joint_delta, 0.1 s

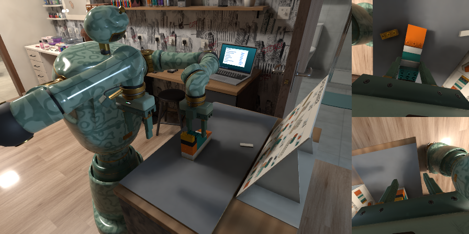R joints 121 42 -81 116 -115 127 120, 437 -161 180, 0 0 -100, -100 -5 0, 66. L joints 108 19 -86 95 130 -115 27, 519 40 87, 4 -1 -100, 100 5 4, 47. Torso joints 208. Base. Camera 856 -522 544, -52 68 -51, 81 59 -5

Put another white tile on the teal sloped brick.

L500499499501501500502490 B500500500
